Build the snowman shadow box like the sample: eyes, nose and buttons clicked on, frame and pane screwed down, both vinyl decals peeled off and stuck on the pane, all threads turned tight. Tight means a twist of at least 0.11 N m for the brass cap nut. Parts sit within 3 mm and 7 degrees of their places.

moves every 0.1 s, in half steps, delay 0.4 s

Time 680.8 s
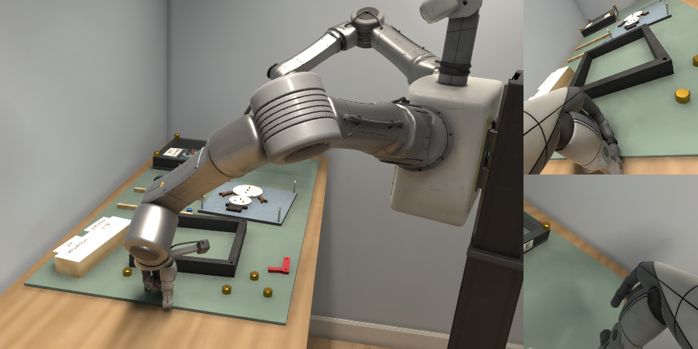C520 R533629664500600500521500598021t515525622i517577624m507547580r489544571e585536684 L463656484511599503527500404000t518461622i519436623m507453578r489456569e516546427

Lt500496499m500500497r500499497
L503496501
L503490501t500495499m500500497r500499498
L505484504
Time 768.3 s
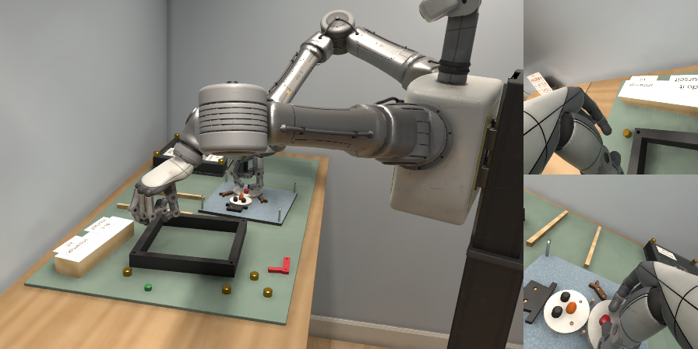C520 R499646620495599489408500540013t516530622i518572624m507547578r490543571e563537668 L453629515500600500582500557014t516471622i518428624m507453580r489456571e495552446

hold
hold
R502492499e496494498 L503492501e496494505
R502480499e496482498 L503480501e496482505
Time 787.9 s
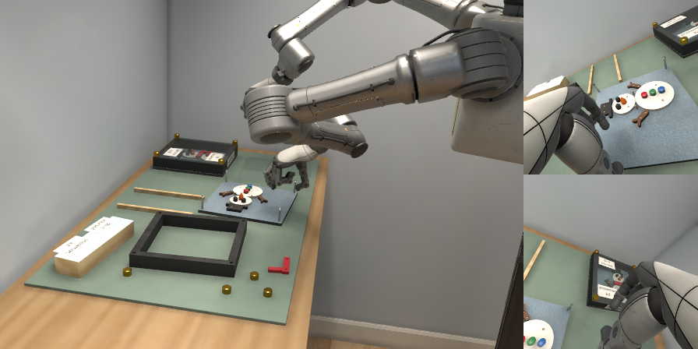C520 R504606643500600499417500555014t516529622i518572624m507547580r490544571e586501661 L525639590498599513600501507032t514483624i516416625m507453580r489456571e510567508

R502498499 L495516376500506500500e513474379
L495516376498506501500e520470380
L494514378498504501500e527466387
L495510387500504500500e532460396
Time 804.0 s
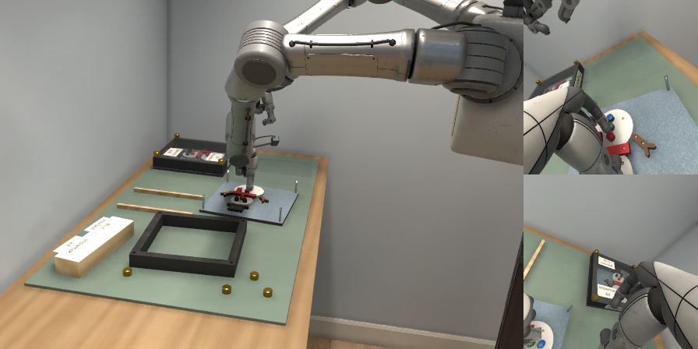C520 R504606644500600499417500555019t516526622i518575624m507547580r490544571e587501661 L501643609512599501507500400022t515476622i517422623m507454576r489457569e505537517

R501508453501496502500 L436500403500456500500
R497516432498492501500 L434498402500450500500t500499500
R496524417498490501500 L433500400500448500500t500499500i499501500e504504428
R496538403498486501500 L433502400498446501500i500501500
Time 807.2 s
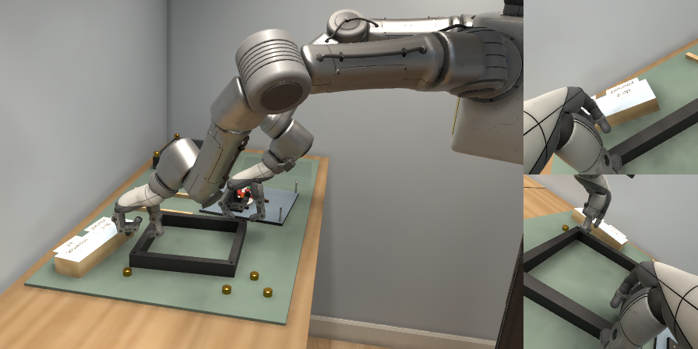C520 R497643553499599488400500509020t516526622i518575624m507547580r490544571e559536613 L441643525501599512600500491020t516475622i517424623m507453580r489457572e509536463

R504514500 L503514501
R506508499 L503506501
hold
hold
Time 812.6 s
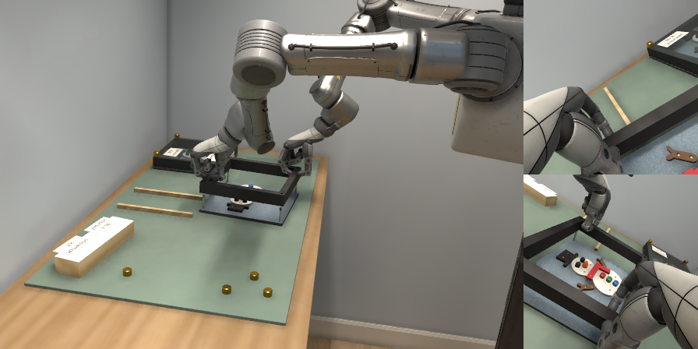C520 R533637620497599488403500525004t517536622i520565623m507548568r489546560e588521669 L473637601503599512597500475005t517464622i519436623m507451567r488453560e504538514

Lt501486495
Lt501486495
R502498499 Lt501486495
R503500501500498500500 L505500497t501486495
R503504501 L505504497500498500500t501486495
R503504501500498500500 L505504497t501486495
R502502499 L503502498t501486495
R502502499 L502502499t501486495
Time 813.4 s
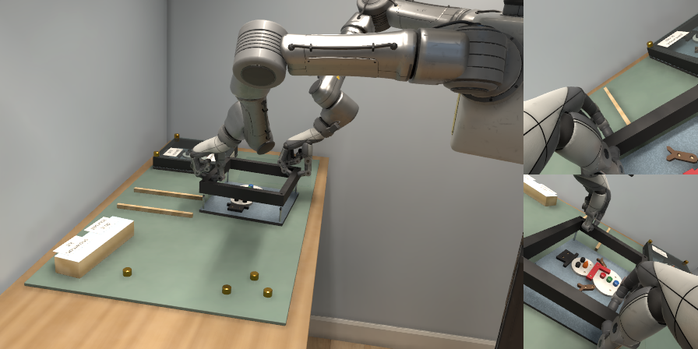C520 R533637620497599488403500525004t517536622i520565623m507548568r489546560e588522669 L473637601503599512597500475004t517464622i519436623m507451567r488453560e504538514

R502504499 L503502501t501486495
R502504499 L503502501t501486495
R502504499i501488494 L503502498t501486495
R502504499 L503504498t501486495
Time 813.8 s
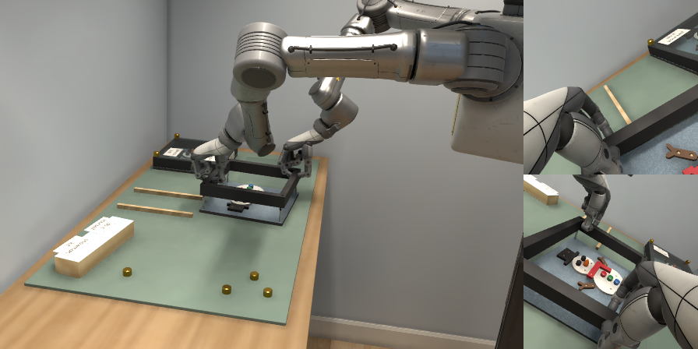C520 R533639620497599488403500524004t517536622i520565623m507548568r489546560e588523669 L473639601503599512597500476004t517464622i519436624m507451567r488453560e504539514

R501504497 L502504499t501486495
L502502499t501486494i503514493
Lt501486494
R502498499 Lt501486495
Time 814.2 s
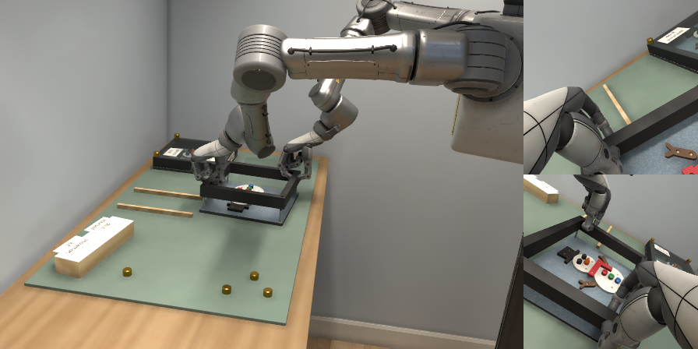C520 R533640620497599488403500524004t517536622i519565623m507548568r489546560e588524669 L473640601503599512597500476004t517464622i518436624m507451567r488453560e504540514

Lt500486495
L503498498t500486495
R502504499 L503504498t501486495
R502510499 L503510498t501486495
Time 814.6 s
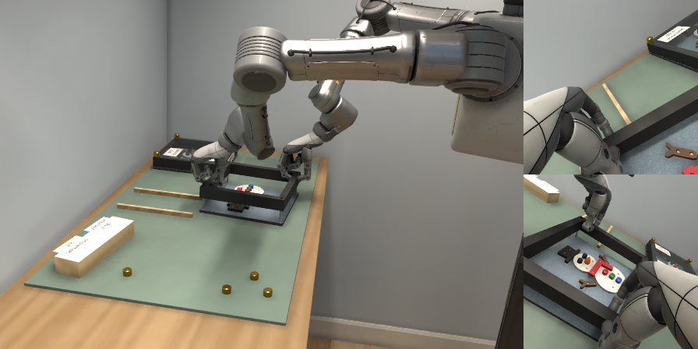C520 R533641620497599488403500524004t517536622i519565623m507548568r489546560e588525669 L473641601503599512597500476004t517464622i519436624m507451567r488453560e505541514

R502516499e492514493 L504516500t501486495e503516510
R502520499e492518493 L503518501t501486495e504516511
R502520499e495522496 L503518501t501486495e504518511
R502516499e495520496 L503516501t501486495e504520511
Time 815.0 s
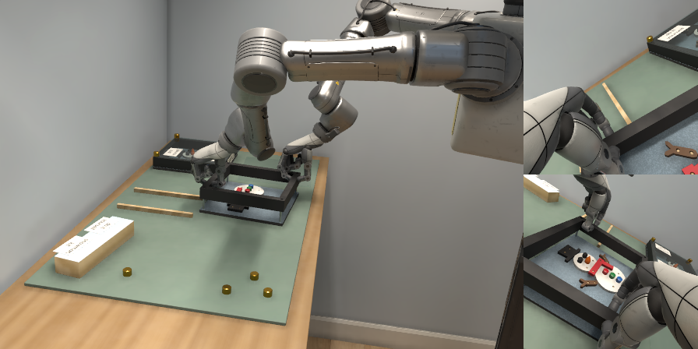C520 R533642620497599488403500524004t517536622i519565623m507548568r489546560e588526669 L473642600503599512597500476004t517464622i519435624m507451567r488453560e505542514

R502514499e495516496 L503514498t501486495e504518507
R502510499e495512496 L503510498t501486495e503514510
R502506499 L503506498t501486494
R502504499 L502504499t501486494
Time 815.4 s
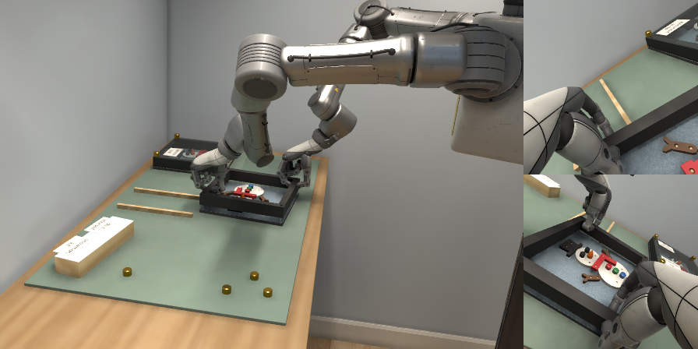C520 R533647620498599488403500524004t517536622i519565623m507548568r489546560e587530668 L473647601503599512597500476004t517464622i519435624m507451567r488453560e505545516

Lt501486495
Lt501486495
Lt501486495
Lt501486495
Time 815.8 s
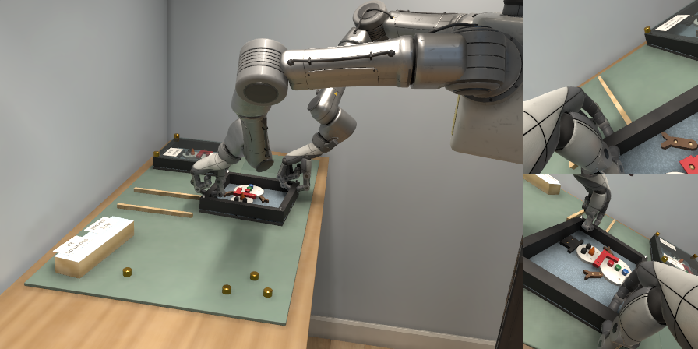C520 R533649620497599488403500524004t517536622i519565623m507548568r489546560e587532668 L473649600503599512597500476004t517464622i519435624m507451567r488453560e506547516

Lt501486495
R501498495 L502496496t501486495
R501496490 L504496491t501486495
R503496482 L504496484t501486495
R505498474 L505496474t501486495
R507498464 L507496464t501486495
R506498455 L509498456t501486495
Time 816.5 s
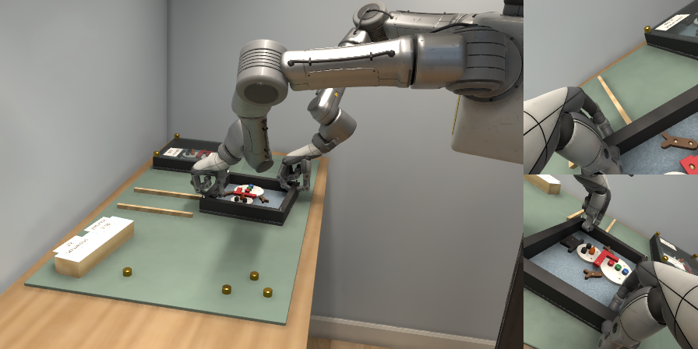C520 R533649620497599488403500524004t517536622i519565623m507548568r489546560e586532668 L473649600503599512597500476004t517464622i519435624m507451567r488453560e505547515

R506498448 L509498448t501486495
R507496445 L509498444t501486495e495494459
R508498442 L509498444t501486495e496492458
R508498442 L509498444t501486495e497494460
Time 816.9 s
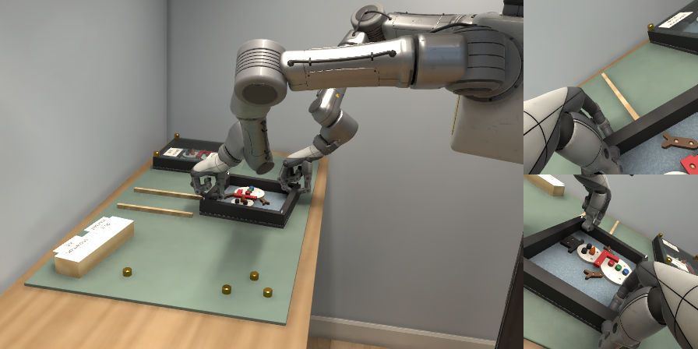C520 R534649614497599488403500524004t517536622i519565623m507548568r489546560e584534665 L474649594503599512597500476004t517464622i519435624m507451567r488453560e504546508

R508498442 L509498444t501486494
R508498447 L508498447t501486494
R506496459 L506498459t501486495
R504498475 L505498474t501486495
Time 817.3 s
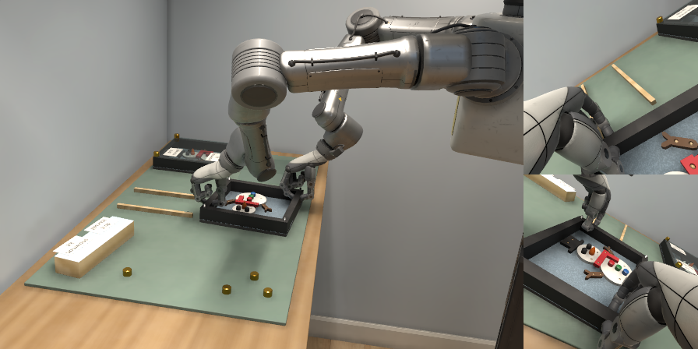C520 R535649602497599488403500524004t517536622i519565623m507548568r489546560e579537659 L475649582503599512597500476004t517464622i519435624m507451567r488453560e503544498

R504498484 L504498484t501486495
R505498488 L505498488t501486495
R504498491 L505496493t501486495
Lt501486495
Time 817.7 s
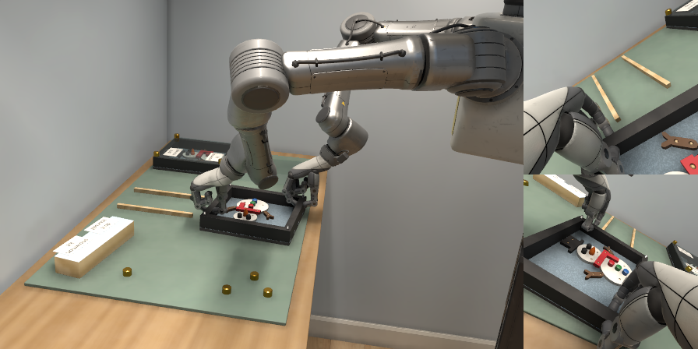C520 R536649591497599488403500524004t517536622i519565623m507548568r489546560e575540654 L476649572503599512597500476004t517464622i519435624m507451567r488453560e504544489

Lt502486495
Lt502486495
Rt502511496i502491497 L503498501t501490496i501511495
Rt501504499i501497499 Lt500496499i500504499
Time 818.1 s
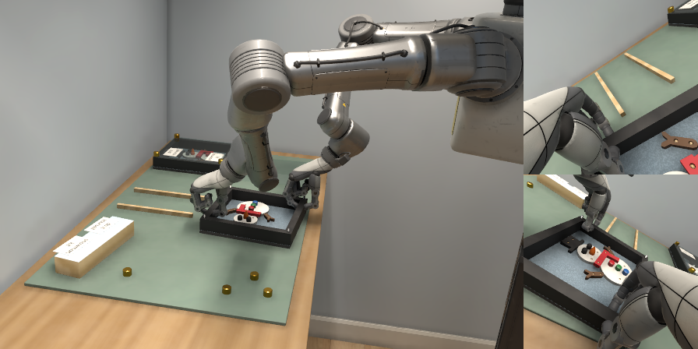C520 R537649589497599488403500524004t517536622i519565623m507548568r489546560e574541652 L477649570503599512597500476004t517464622i519435624m507451567r488453560e504544488

Rt500499500i500501500 Lt500501500i501500500
Li501499500
Rt500499500 Lt500501500
Rt500499500i500501500 Li500499500
Rt500497500i500503500 Lt500503500i500498500
Rt499493499i499507499m500499504r500499503 Lt499507499i499493499m500501504r500501503
Rt499491500i499509500m500499507r500499506 Lt499510500i498490499m500502507r500501506
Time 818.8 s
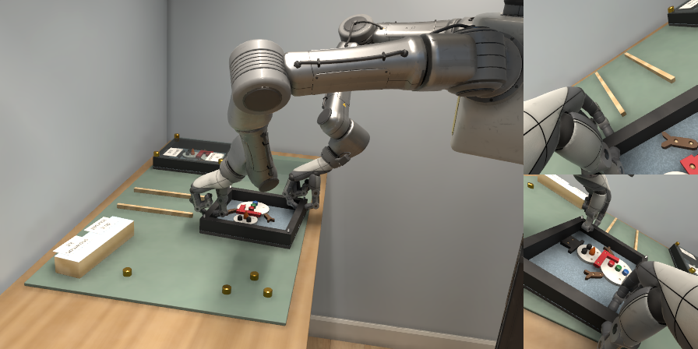C520 R536649589497599488403500524007t517534622i518566624m507548568r489546560e574541652 L477649569503599512597500476007t517466622i519433624m507451567r488453560e504544488

Rt498490500i498511500m500498508r500499507 Lt498511500i497489500m500502508
Rt499492500i499508500m500500507r501499506 Li498492500m500501508r500501506
Ri499505500m500500505r501499505 Lt499505500r501501505
Rr500499504 Lm500500504r501502504
Rm500500502
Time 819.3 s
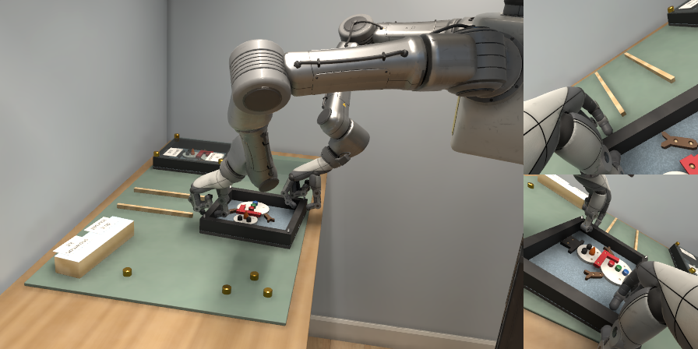C520 R536649589497599488403500524018t516526622i518574623m507547573r489545564e574541652 L477649569503599512597500476018t516473622i518425623m507453573r489454564e504544488

Lr500501501
L503496501
R503496501 L503494501
R503488501 L503488501
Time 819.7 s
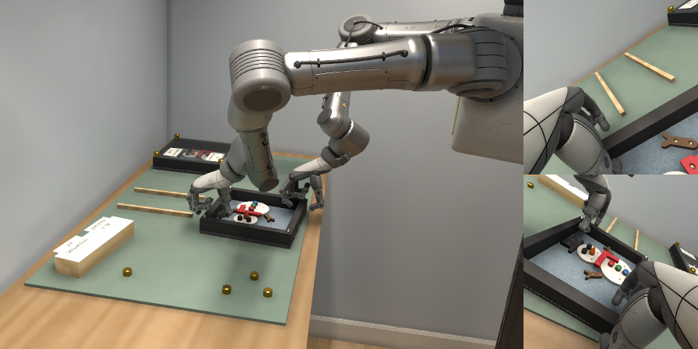C520 R537649589497599488403500524028t515520622i517581624m507547579r489544571e574541652 L477649569503599512597500476027t515480622i517419623m507453580r489456571e504544488

R503480501 L503480501
R504468500 L502466499e498476504
R503458501 L503456501e497464502
R503454501e498456501 L503452501e497466499
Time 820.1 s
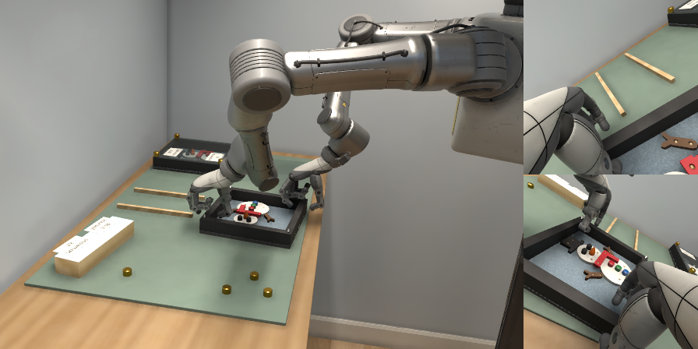C520 R536648589497599488403500524028t515520622i517581624m507547580r489544571e574540653 L477648570503599512597500476027t515480622i517419623m507453580r489457571e504543487

R503456505e499460503 L505456504e498470501
R504472527500502500500e514472520 L508470525500504500500e497480523
R510496557500506500500 L514492552500508500500
R514506587500510500500 L517498576498512501500
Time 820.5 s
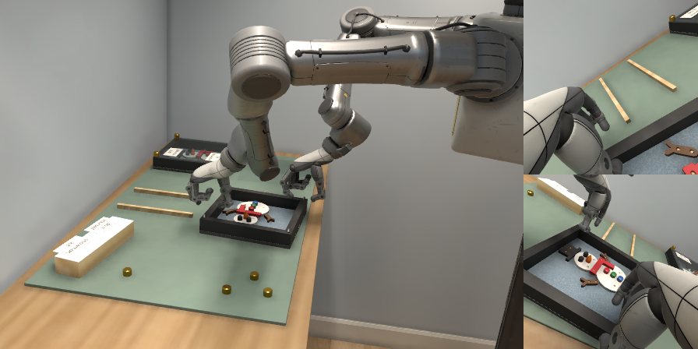C520 R537640589497599488403500524028t515520622i517581624m507547580r489544571e574533653 L477640569503599512597500476027t515480622i517419623m507453580r489457571e503536486

R518508606500514500500 L519498593498516501500e499508574
R519510616500518500500 L524498604500520500500e502510587
R519510621501520502500 L526500612501524502500e508510593
R520512625501522502500 L525500615501526502500e512516592
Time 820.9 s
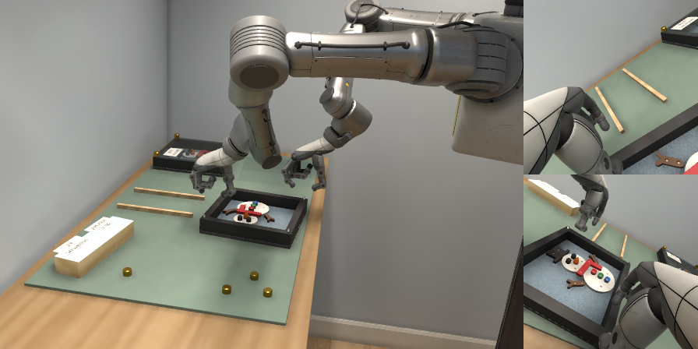C520 R538637600497599488404500528028t515520622i517581624m507547580r489544571e580528661 L479637579504599511596500471027t515480622i517419623m507453580r489457571e503534494

R519514628500524500500 L525502615501528502500e518518594
R519516628500524500500 L526504617503528501500e524516597
R517514624500524500500 L525504615503528501500
R519516623502526499500 L526508612501528502500
